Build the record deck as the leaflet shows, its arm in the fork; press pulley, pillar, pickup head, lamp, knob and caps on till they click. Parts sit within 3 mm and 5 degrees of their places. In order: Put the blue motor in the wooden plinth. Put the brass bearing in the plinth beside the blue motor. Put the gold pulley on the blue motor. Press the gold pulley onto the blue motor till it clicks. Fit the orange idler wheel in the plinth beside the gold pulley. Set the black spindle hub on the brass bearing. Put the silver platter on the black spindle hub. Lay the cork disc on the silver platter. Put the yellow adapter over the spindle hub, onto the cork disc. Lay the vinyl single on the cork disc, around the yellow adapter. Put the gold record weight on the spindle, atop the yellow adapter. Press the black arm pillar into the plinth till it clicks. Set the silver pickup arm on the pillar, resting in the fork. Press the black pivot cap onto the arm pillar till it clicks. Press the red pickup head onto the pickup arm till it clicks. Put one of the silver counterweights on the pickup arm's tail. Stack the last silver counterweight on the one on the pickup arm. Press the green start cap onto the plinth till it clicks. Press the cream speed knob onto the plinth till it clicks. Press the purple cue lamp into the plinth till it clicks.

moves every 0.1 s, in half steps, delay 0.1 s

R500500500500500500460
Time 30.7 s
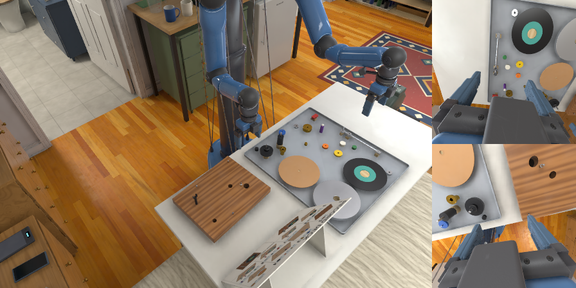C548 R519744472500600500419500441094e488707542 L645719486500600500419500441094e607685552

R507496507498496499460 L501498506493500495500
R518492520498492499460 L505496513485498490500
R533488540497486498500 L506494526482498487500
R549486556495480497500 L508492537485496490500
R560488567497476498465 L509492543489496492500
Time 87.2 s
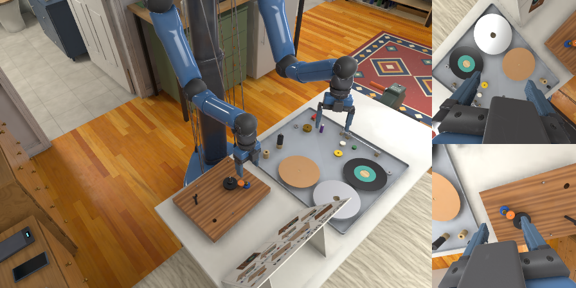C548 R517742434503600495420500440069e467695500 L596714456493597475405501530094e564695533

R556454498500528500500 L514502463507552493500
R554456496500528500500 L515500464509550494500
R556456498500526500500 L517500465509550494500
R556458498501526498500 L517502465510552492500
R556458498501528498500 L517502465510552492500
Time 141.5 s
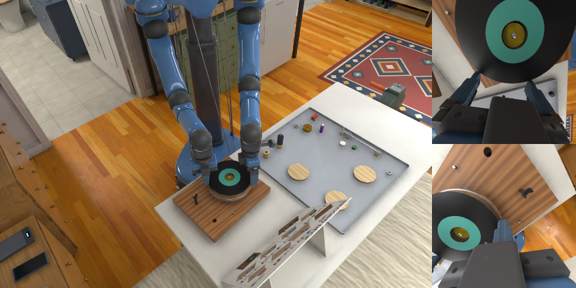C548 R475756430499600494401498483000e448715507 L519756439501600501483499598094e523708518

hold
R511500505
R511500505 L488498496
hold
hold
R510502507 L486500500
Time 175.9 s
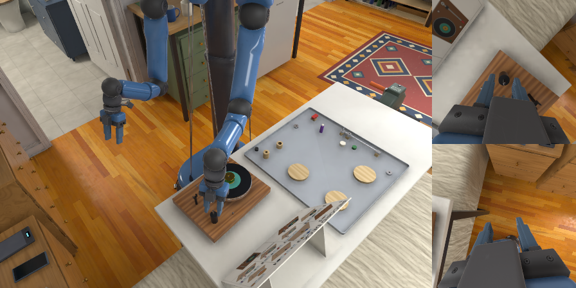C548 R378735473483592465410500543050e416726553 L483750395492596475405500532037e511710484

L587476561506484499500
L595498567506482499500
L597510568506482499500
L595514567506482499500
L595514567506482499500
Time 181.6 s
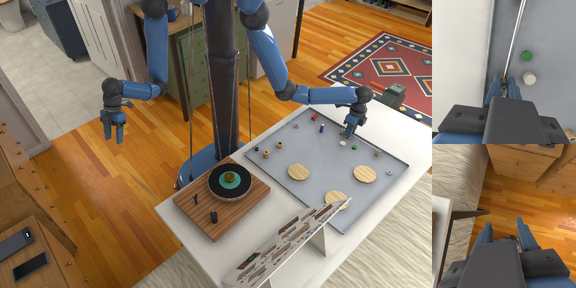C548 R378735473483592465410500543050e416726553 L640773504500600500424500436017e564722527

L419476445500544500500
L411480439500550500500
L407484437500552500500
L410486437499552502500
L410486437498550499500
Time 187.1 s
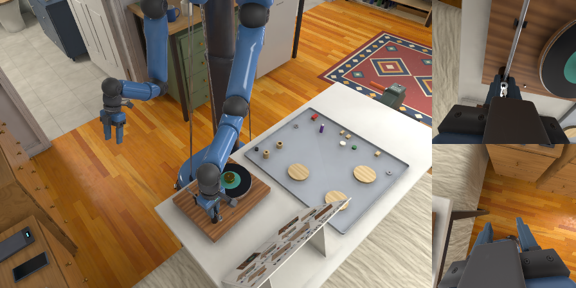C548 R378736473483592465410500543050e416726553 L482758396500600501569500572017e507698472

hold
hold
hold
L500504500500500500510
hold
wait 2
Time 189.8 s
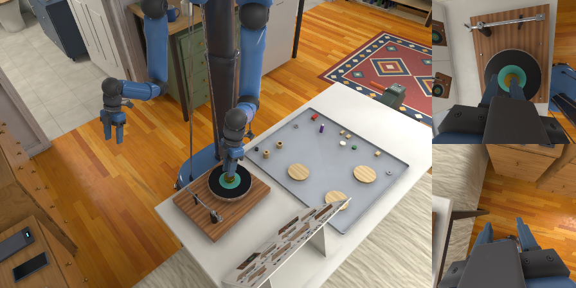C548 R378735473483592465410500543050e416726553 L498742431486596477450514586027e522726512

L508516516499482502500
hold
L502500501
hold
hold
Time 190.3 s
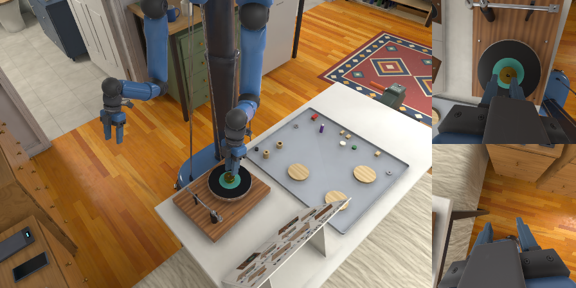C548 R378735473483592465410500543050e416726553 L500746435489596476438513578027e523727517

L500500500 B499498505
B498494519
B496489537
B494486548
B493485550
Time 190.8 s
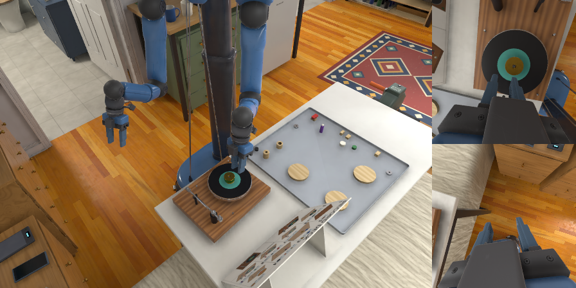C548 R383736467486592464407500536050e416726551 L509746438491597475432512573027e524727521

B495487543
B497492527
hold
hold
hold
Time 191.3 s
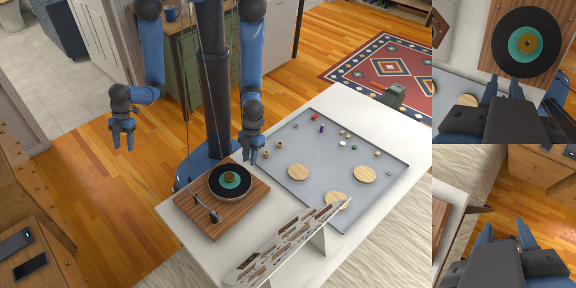C548 R391736461490592463403500526050e415726546 L519746445494596474425513565027e526727531

hold
hold
hold
hold
hold
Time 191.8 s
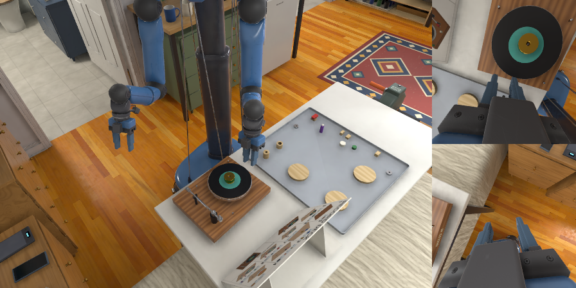C548 R391735461490592463403500526050e415726546 L519746445494596474425513565027e526727531

hold
hold
L503500510500492500507
L505500521502482501500
L509500533504470501500
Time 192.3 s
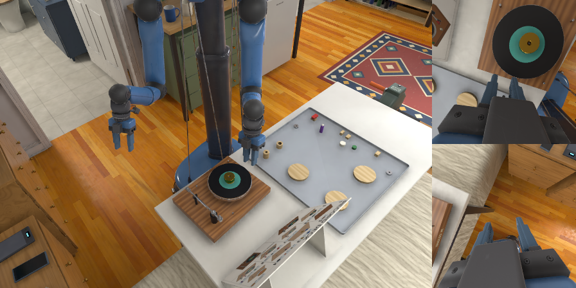C548 R391736460490592463403500526050e415726546 L520746446495597474422512562027e526727531

L513502541504460501500
L515508548503454502500
L516512553505452503500
L517518556505450503500
L515524555505450503500
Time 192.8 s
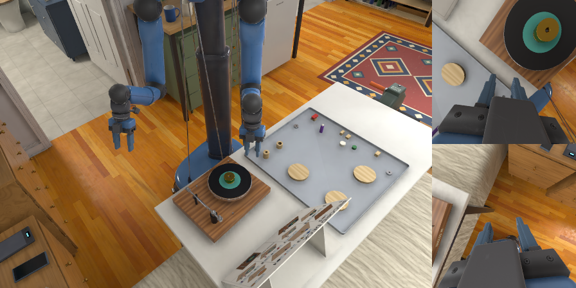C548 R391736460490592463403500526050e415726546 L523748459502597478404508527034e527729541

L515528552505450503500
L515530552504450505500
L515532555504450505500
L515534555504452505500
L515540555502452504500
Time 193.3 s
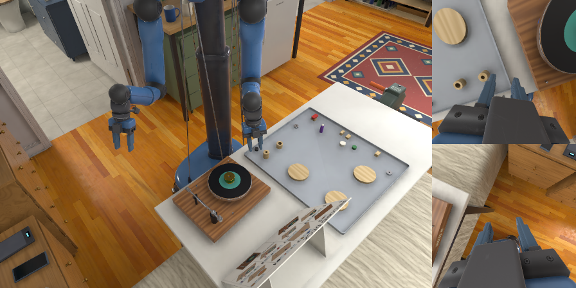C548 R391736460490592463403500526050e415726546 L528757474508598484402504480034e528730555

L515546552501450506500
L513546548501454506500
L511544544502460504500
L509536533500468503500
L506526523499478502500
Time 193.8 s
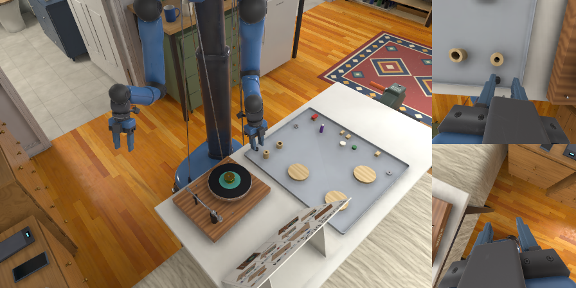C548 R391735461490592463403500526050e415726546 L531769487509599489419501441034e528728570

L504512512499490502500
hold
L500500500500500500500
hold
hold
L500506507
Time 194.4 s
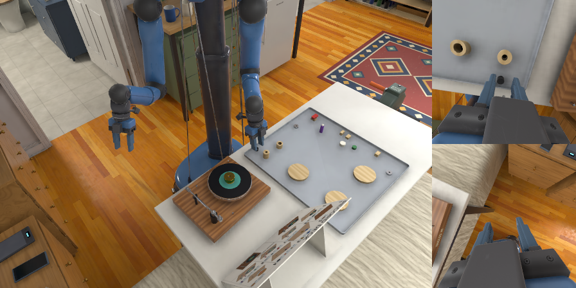C548 R391736460490592463403500526050e415726546 L532771489509599489424500435034e528727574

L500512514
L501522513
L501530506
L499528502
L500518500
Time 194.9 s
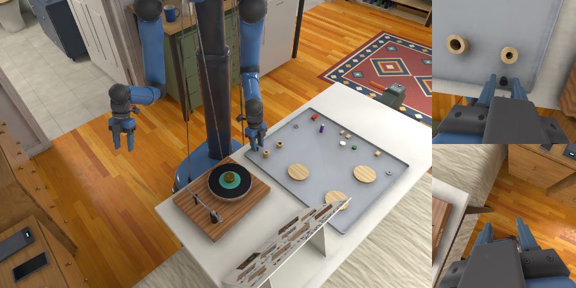C548 R391735461490592463403500526050e415726546 L532777491509599489424500435034e528726577

L500510500
hold
hold
hold
L500498500502500501466
hold
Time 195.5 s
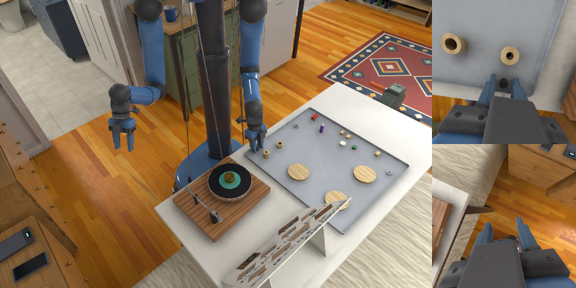C548 R391735461490592463403500526050e415726546 L532779491509599489424500436034e528726577

hold
hold
hold
hold
L500490500
L500472500
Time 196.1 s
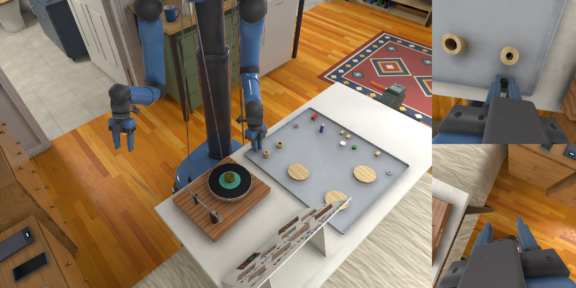C548 R391735461490592463403500526050e415726546 L532779491509599490424500436017e528726577

L495452489498502499500
L491438471501510498500
L481436447501518498500
L472442424500526500500
L467450411500532500500
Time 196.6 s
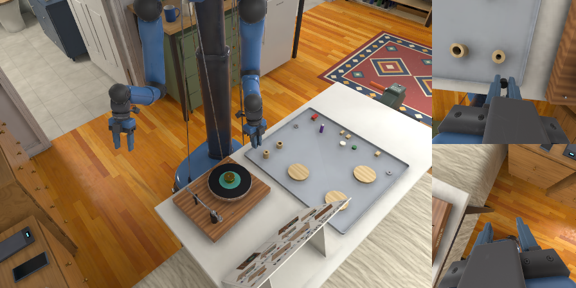C548 R391735461490592463403500526050e415726546 L529766485509599489419500441017e528728569

L462456408500534500500
L459462405497534500500
L457466404494534501500
L457468404494534501500
L456472406497534500500
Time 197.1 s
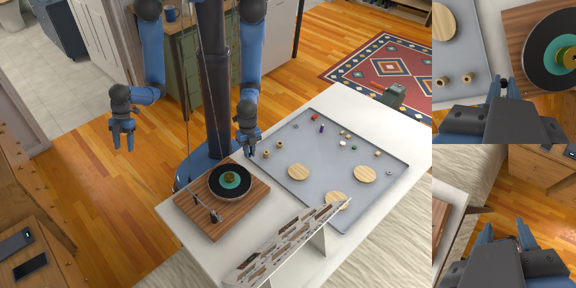C548 R391736460490592463403500526050e415726546 L519754459505599485405500469017e526729540

L454474406502534501500
L451476407504534501500
L450476408503534500500
L448478410501534498500
L446480410500536500500
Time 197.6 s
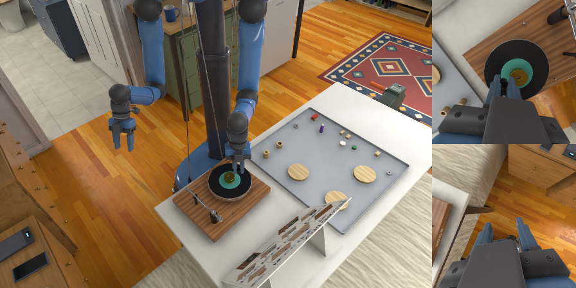C548 R391736460490592463403500526050e415726546 L506747433500599486400500502017e520721514

L444482409499536502500
L441488410499534502500
L438494410499534502500
L442502415497532500500
L449508423497530500500
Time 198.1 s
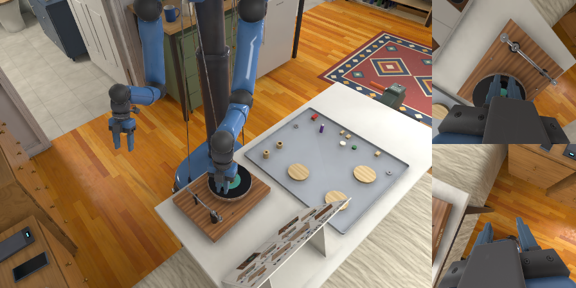C548 R391735460490592463403500526050e415726546 L490744409495599488406500534017e512705491

L461520444497522500500
L482530473497510500500
L495530494
L500516500500500500500
L502504501
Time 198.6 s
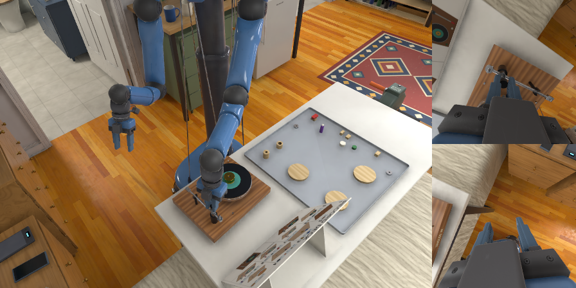C548 R391736460490592463403500526050e415726546 L481749396493599488413500549017e507692480

hold
hold
hold
hold
L501500498
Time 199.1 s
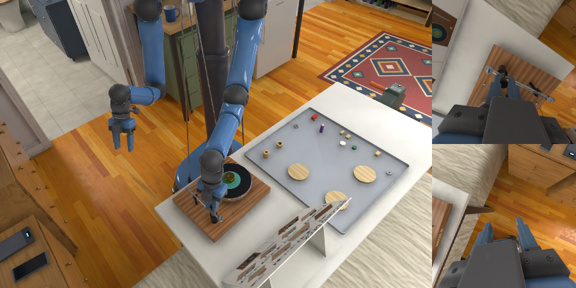C548 R391736460490592463403500526050e415726546 L482750396493599488413500549017e507691480

L502500494
L501498491
L501498491
L501502496
L501508498
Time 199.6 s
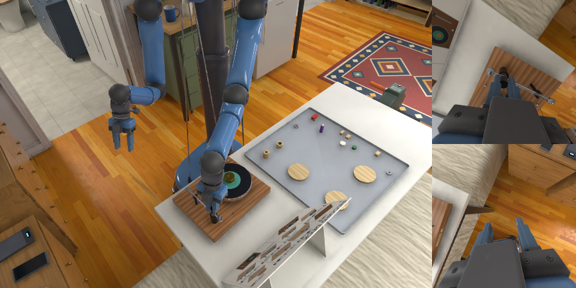C548 R391736460490592463403500526050e415726546 L482750395493599488413500549017e507689479

L500510500
L500510500
L500512500
L500514500
hold
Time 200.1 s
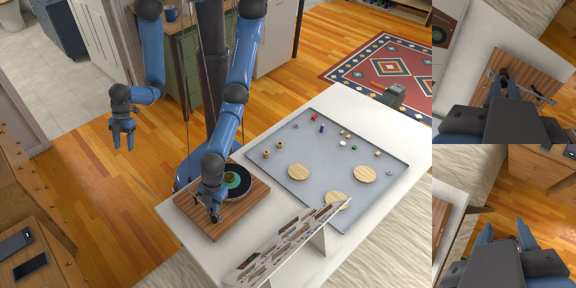C548 R391735461490592463403500526050e415726546 L482751394493599488413500549017e507688478

L500502497
L501502498
hold
hold
hold
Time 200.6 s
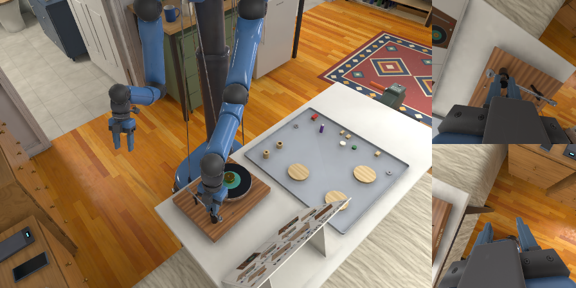C548 R391736461490592463403500526050e415726546 L482751395493599489413500549017e507688478

hold
L500502500
L500500500
L500498500
L500494500
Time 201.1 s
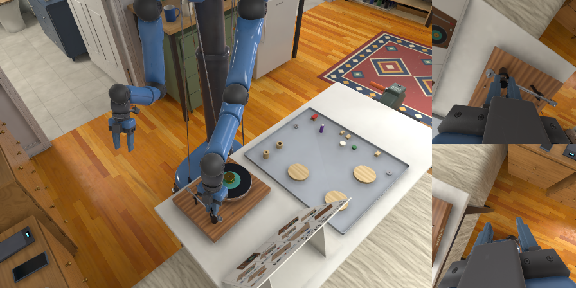C548 R391736460490592463403500526050e415726546 L482751395493599489413500549017e507688478

L500492500
L500496503
hold
L500502503
L500506503
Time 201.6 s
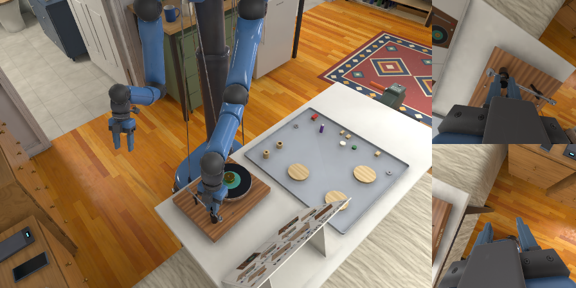C548 R391735460490592463403500526050e415726546 L482751395493599488413500549017e507689479

L502508501
L500508500
L500510500
L500508500
L502504501
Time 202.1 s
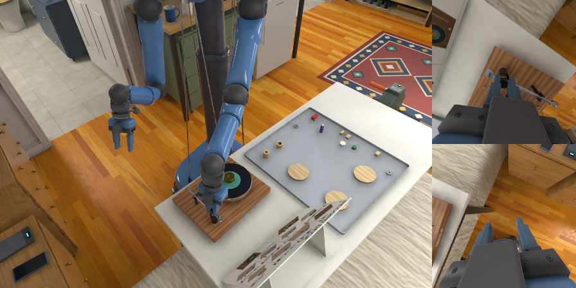C548 R391736460490592463403500526050e415726546 L482753395493599488413500549017e507689479

hold
hold
hold
L500506500
L500510500
L502514501
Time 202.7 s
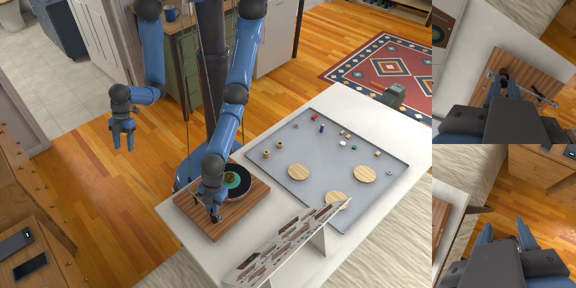C548 R391735461490592463403500526050e415726546 L482753395493599488413500549017e507689479

L502518501
L502522501
L502526501
L502530501
L502532501
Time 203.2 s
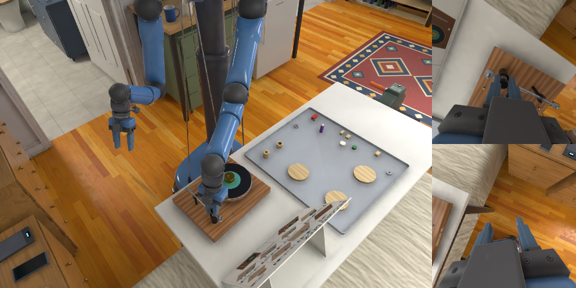C548 R391735461490592462403500526050e415726546 L482754395493599487413500549017e507688478

L502532501
L502532501
hold
hold
L502514501
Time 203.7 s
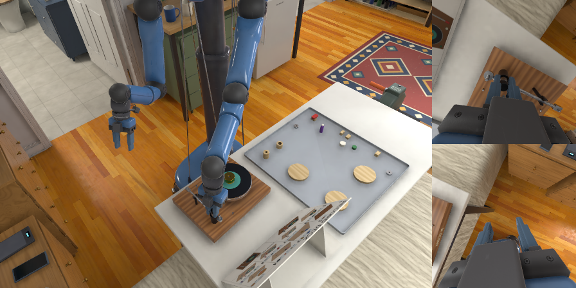C548 R391735461490592462403500526050e415726546 L482756395493599488413500549017e507687478

L502504501500500500500
L500502500
hold
hold
hold
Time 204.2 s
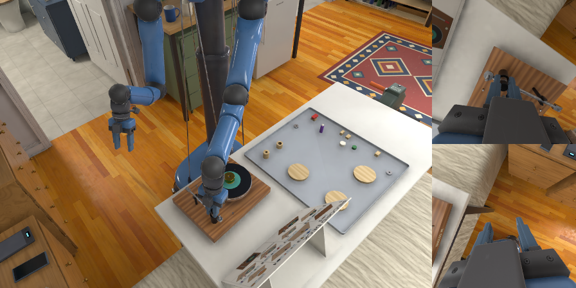C548 R391735461490592463403500526050e415726546 L482756395493599488413500549017e507689479

L500502500500500500510
hold
hold
hold
hold
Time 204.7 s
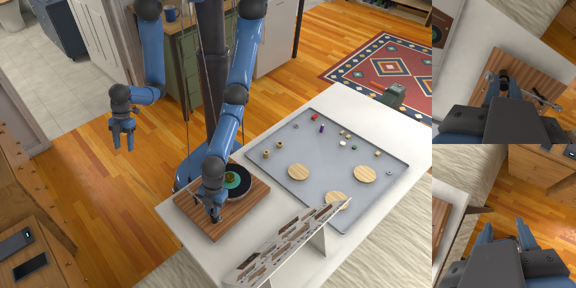C548 R391735461490592463403500526050e415726546 L482756395493599487413500549026e507689479

hold
L499498502
L499484502
L503464502
L525450513501502498500
L550448526
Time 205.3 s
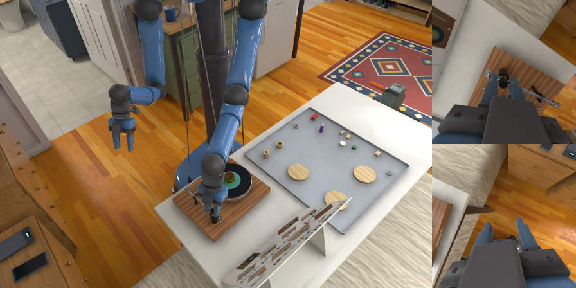C548 R391736460490592463403500526050e415726546 L482752395493599488413500549027e507690479

L574460540503504500500
L589474551
L595484552503504500500
L597488553501506498500
L597490553502506497500
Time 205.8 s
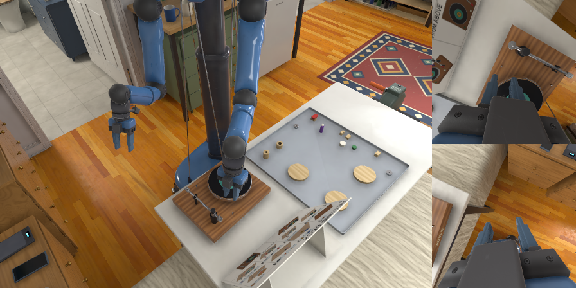C548 R391735460490592463403500526050e415726546 L502742406493599489415500552027e518704489

L596492555502506497500
L595494557496506499500
L593496558488504499500
L591498562486504495500
L587502564487506494500
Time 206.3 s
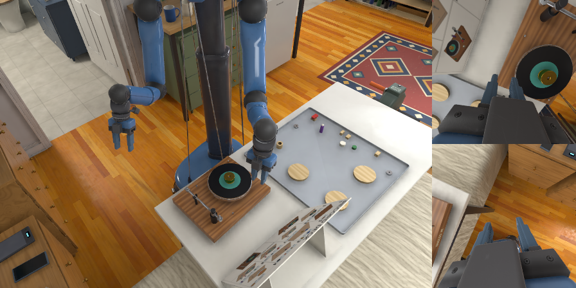C548 R391736460490592463403500526050e415726546 L528740421494599485417503556027e529715502

L584506569487506494500
L583508570489504492500
L581510572491504491500
L580510574494504491500
L578512577495504489500
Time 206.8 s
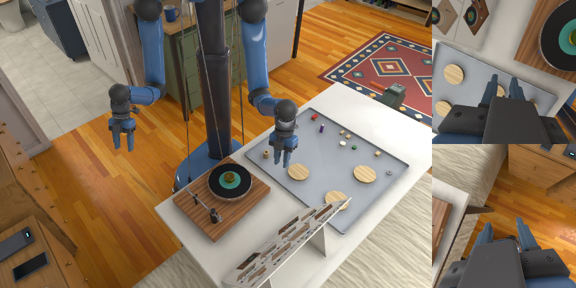C548 R391736460490592463403500526050e415726546 L551742439498596474421515559027e535724522

L576512580498504489500
L573512583501504488500
L569514586502504487500
L567514589504504488500
L566514590504502488500
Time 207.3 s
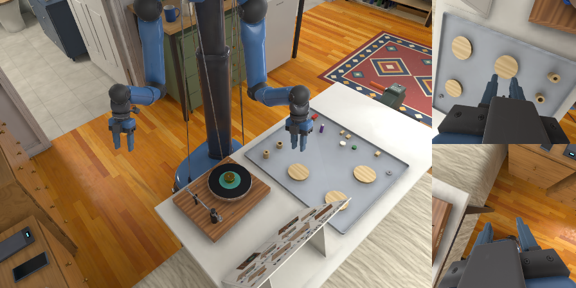C548 R391735460490592463403500526050e415726546 L571745462507596472425524562027e534729539

L562516593505502489500
L558518595510504490500
L555520595513504492500
L553522596515502493500
L549526598517504497500
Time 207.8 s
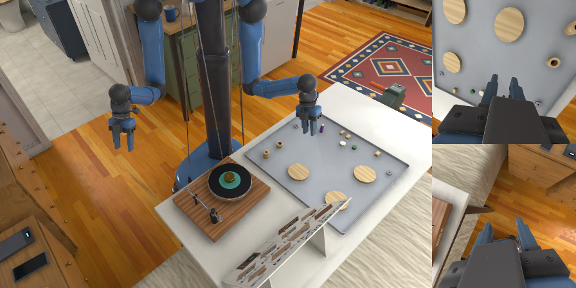C548 R391735461490592463403500526050e415726546 L588749487514596477430526566027e529730550

L545532600517504500500
L542536600518504505500
L537538600519504508500
L535540600516504512500
L529542598514506515500
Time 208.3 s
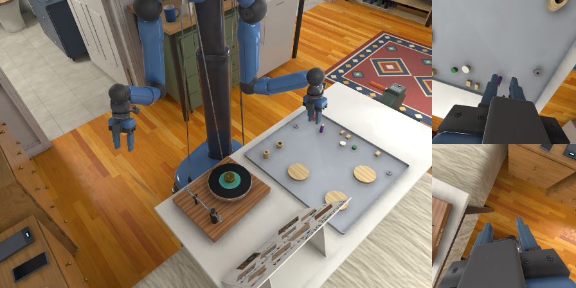C548 R391736461490592463403500526050e415726546 L600758514511599491432515572027e526730552

L526540592512506514500
L524536581509504511500
L519528560507504507500
L514518542
L509510521
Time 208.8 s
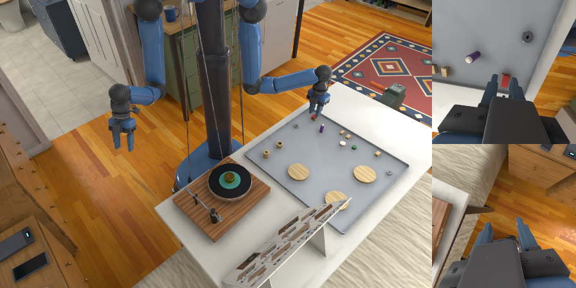C548 R391735461490592463403500526050e415726546 L606768537500600499435500576027e530730551

hold
L500500500
hold
L500502500500500500507
L500508500
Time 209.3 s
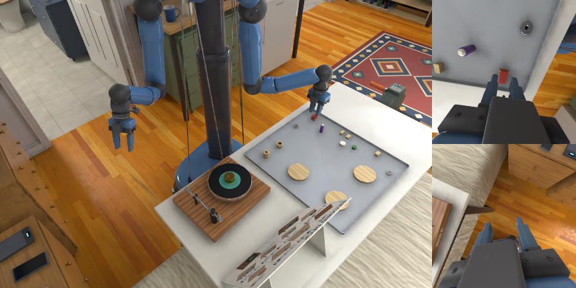C548 R391736460490592463403500526050e415726546 L607769540500600500435500576027e530730551

L498518499
L500524497
L501528498
L500524500
L499516502
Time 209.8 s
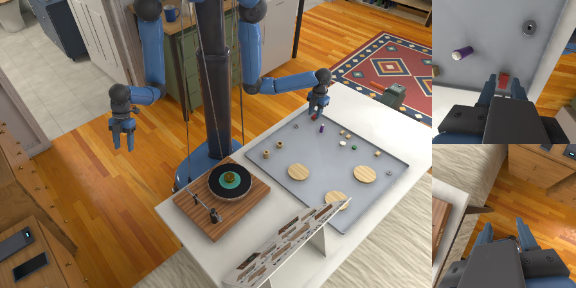C548 R391736460490592463403500526050e415726546 L607774539500600500435500576034e529730551

L500508500
hold
L500500500
hold
L500500500500500500466
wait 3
